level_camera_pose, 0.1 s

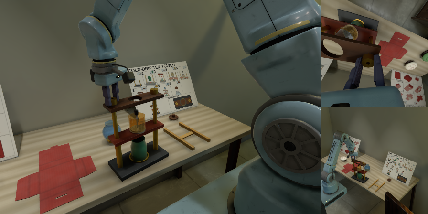R -154 203 510, 0 100 0, -41 0 -91, 26. Camera 477, 0 40 92, 100 1 0
R461551377500600500459500409026

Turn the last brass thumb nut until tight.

R460550378500600500420500440000
